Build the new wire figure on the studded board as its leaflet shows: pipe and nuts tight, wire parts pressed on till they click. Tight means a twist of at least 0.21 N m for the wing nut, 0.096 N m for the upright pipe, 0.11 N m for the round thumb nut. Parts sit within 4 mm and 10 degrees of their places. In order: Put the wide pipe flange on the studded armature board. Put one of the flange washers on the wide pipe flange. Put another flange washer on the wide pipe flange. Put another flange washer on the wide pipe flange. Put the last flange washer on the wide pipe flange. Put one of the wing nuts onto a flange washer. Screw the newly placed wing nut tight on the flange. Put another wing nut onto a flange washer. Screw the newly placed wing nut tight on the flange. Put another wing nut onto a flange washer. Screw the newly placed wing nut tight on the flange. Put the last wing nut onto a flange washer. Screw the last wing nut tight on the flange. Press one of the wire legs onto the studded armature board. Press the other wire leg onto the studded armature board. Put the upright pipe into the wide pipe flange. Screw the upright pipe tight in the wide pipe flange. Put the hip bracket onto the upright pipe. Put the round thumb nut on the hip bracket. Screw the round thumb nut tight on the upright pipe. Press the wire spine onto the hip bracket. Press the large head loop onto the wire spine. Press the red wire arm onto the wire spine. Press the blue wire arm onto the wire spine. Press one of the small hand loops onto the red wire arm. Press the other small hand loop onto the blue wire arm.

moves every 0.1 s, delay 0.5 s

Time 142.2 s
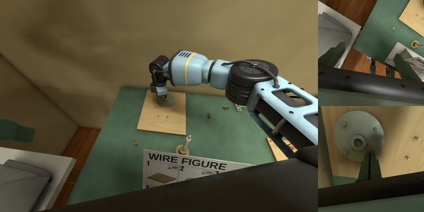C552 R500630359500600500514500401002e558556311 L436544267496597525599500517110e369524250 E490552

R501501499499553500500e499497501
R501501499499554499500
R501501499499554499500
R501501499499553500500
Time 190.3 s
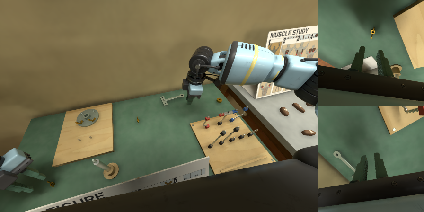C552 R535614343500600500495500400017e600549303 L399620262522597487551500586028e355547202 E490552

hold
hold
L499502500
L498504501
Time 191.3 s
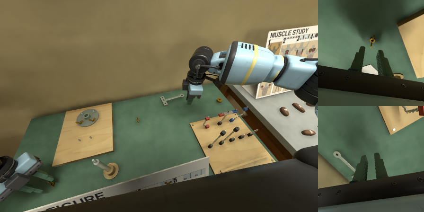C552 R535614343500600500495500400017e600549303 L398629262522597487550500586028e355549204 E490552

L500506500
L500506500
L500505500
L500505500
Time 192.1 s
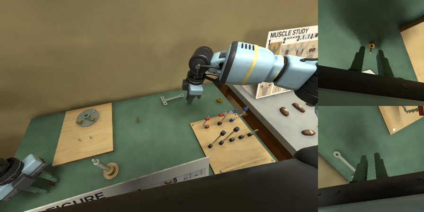C552 R535614343500600500495500400017e600549303 L398634262522597487550500586028e355550205 E490552

L500504500
L500503500
L500503500
L500500500
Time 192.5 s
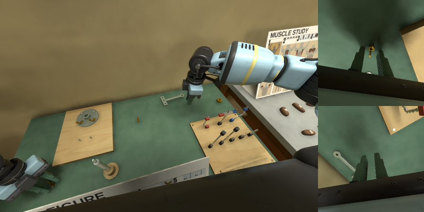C552 R535614343500600500495500400017e600549303 L398636262522597487550500586028e355551206 E490552

hold
hold
hold
hold
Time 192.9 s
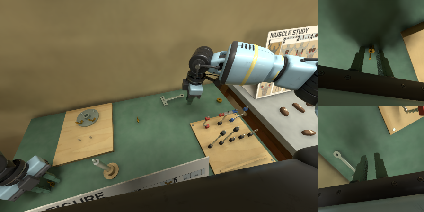C552 R535614343500600500495500400017e600549303 L398638262522597487550500586028e355551207 E490552

hold
hold
L500499500500500500472
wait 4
L500497500
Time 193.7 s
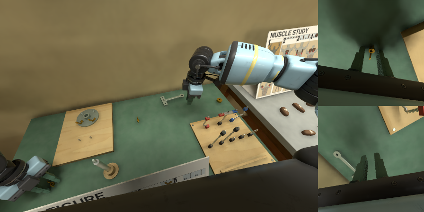C552 R535614343500600500495500400017e600549303 L398638262522597487550500586025e355551207 E490552

L499493502500499500500
L497485508500495501500
L496478516500491501500
L497477529500485502500
L497479540500480503500
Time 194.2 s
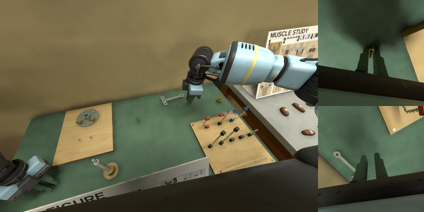C552 R535614343500600500495500400017e600549303 L398637262522597487550500586012e355551206 E490552

L498483546500477503500
L499487548500477502500
L500489549501477501500
L500491549501477501500e506504533
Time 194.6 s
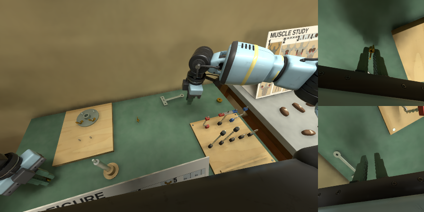C552 R535614343500600500495500400017e600549303 L397630267522597490541500591012e355550206 E490552

L501494549501477501500e507503532
L501495550501476501500e509504533
L501497549501477501500
L501499549502477500500
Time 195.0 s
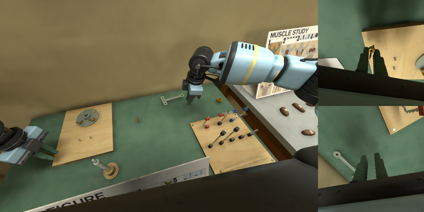C552 R535614343500600500495500400017e600549303 L396623288522598497508501600012e356553217 E490552

L501502550502477499500
L501505548502477499500
L502509545502479499500
L501512539501483498500e518506527
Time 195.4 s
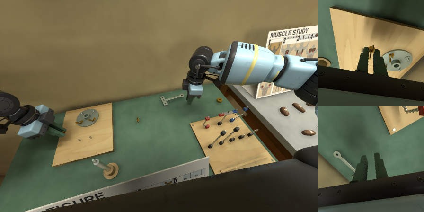C552 R535614343500600500495500400017e600549303 L397620309521598505472501596012e359555232 E490552

L500514524501489499500
L500512511501494500500
L500508503
hold
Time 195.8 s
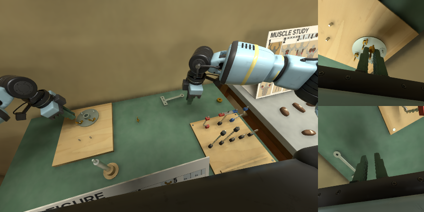C552 R535613343500600500495500400017e600549303 L398621331519597514440500580012e366558247 E490552

hold
hold
L500501501
L502502503
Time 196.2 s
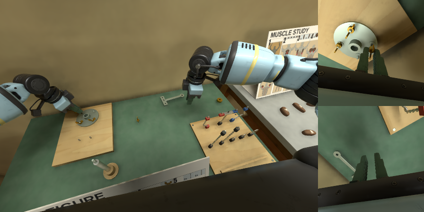C552 R535613343500600500495500400017e600549303 L398626340518597518429501570012e372561256 E490552

L503502503
L502502501
L501503500
L500503500
L500503500
L500504500
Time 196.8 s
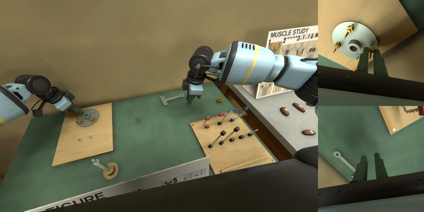C552 R535613343500600500495500400017e600549303 L398626341518597518429501571012e373561256 E490552

L500505500
L500505500
L500504500
L500500500
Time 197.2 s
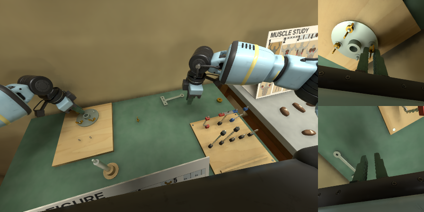C552 R535613343500600500495500400017e600549303 L399628341518597518429500571012e373562257 E490552

hold
hold
hold
hold
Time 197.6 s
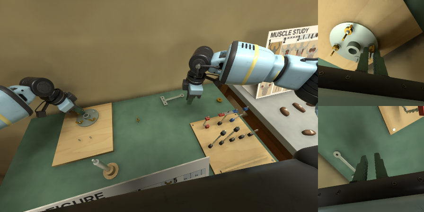C552 R535613343500600500495500400017e600549303 L399630341518597518429500571012e374563257 E490552

hold
L500500500500500500510
L500500500500500500505
hold
L499497500
L499493500
L500487500501502501500
L501482500501506501500
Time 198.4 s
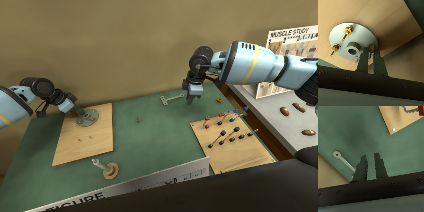C552 R535613343500600500495500400017e600549303 L399630341518597518429500571016e374563257 E490552

L500484500502518504500
L499491500504534508500
L499496500504544509500
L499497500504546509503e503494505
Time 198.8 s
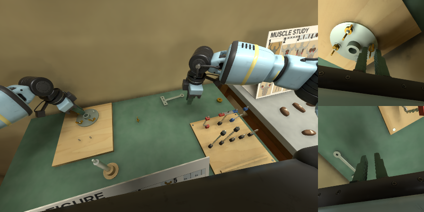C552 R535613343500600500495500400017e600549303 L399627341518597518429500571017e373562256 E490552

L500497499504546509500
L500497499504547509500
L499498499503547508500
L499498500503547507500e503495505
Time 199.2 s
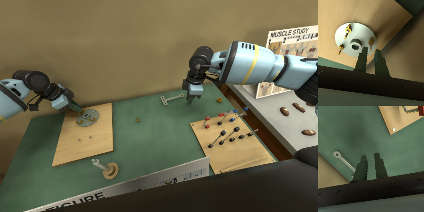C552 R535613343500600500495500400017e600549303 L399622341517597517453493588017e373560257 E490552

L499497500502547507500
L499497499502547507500
L500498499501547506500
L500497499500547506500e504495505
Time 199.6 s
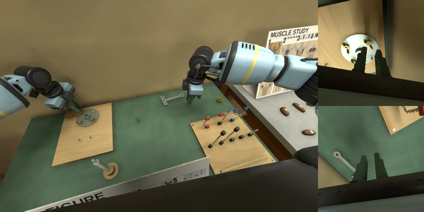C552 R535613343500600500495500400017e600549303 L398621341512598512523485596020e374558259 E490552

L499497500500548505500
L499497499500548504503
L499498499499547504500
L499499499499547504500e504495506
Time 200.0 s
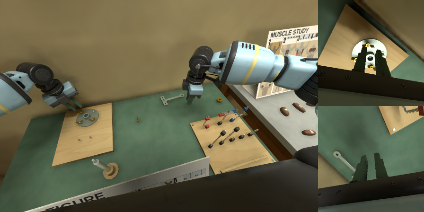C552 R535613343500600500495500400017e600549303 L398620340508599508582489556020e376557261 E490552

L499504500499540503500
L500510500499530502500
L500512499499518501500
L500510500
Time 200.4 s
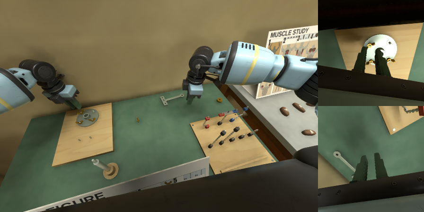C552 R535613343500600500495500400017e600549303 L398619340504600504599496487023e377556263 E490552

L500507500
hold
hold
L500501500
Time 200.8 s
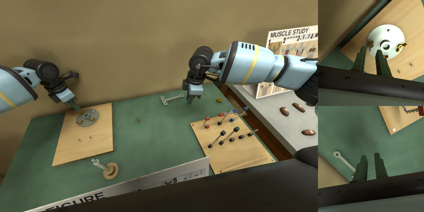C552 R535613343500600500495500400017e600549303 L397620340501600501575500433023e379555265 E490552

L500507500
L500513500
L500515500
L500513500
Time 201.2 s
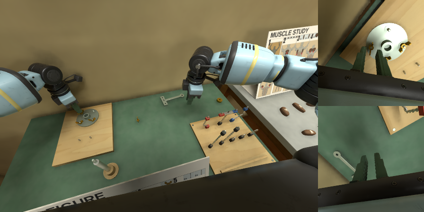C552 R535613343500600500495500400017e600549303 L397623340500600500571500429023e380557265 E490552

L500508500
hold
hold
L500499500500500500477
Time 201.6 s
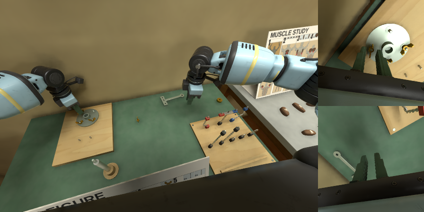C552 R535613343500600500495500400017e600549303 L397627340500600500571500429023e380558266 E490552

hold
hold
L500500500
hold
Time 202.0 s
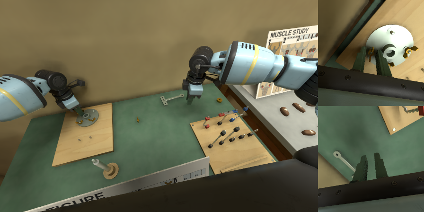C552 R535613343500600500495500400017e600549303 L397630340500600500571500429023e381560266 E490552

hold
L500500500500523500500
L500500500500547500500e500496501
L500500500500554500500
L500500500500554500500
L500500500500555499500
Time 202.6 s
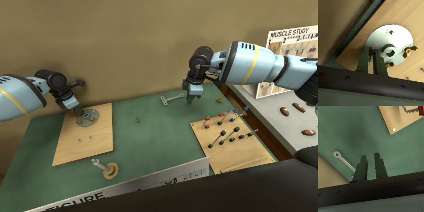C552 R535613343500600500495500400017e600549303 L397630340500600500571500429012e381560266 E490552

L500500500500552499500e500497501
L500500500500531500500
L500500500500511500500
hold
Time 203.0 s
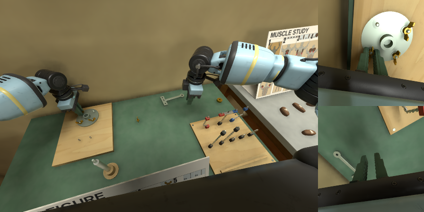C552 R535613343500600500495500400017e600549303 L397630340500600500513500401012e381559266 E490552

hold
L500500500500499500510
L500500500500499500507
L500500500500500500500
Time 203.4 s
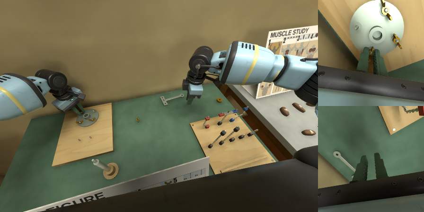C552 R535613343500600500495500400017e600549303 L397630340500600500455500411012e381558266 E490552

hold
L500499500500499500500
L500489500500492500500
L500481500500484500506
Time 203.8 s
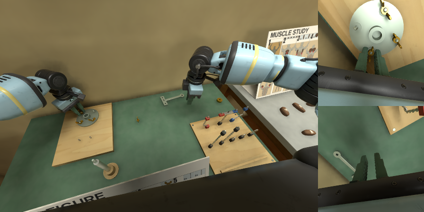C552 R535613343500600500495500400017e600549303 L397630340500600500455500411020e381559266 E490552

L500486500500476500500
L500495500500469500500
L500499500500460500500
L500500500500453501500e500498501
L500501500500450501500
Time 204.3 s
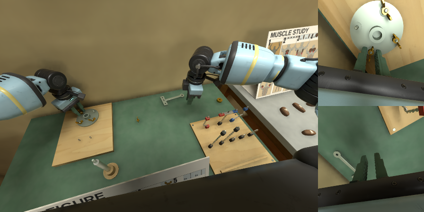C552 R535613343500600500495500400017e600549303 L397628340500600500459500409019e381558266 E490552

L500500500500449500500
L500500500500449500500
L500500500500449500500e500499500
L500500500500449500500
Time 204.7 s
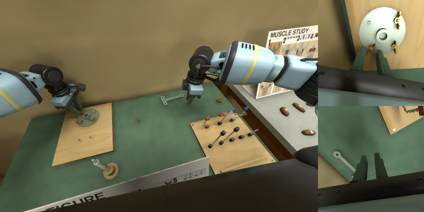C552 R535613343500600500495500400017e600549303 L397624340500600500506500400025e380557265 E490552

L500500500500449500500
L500501500499449500500
L500500500500449500500e500499501
L500500500500449501500
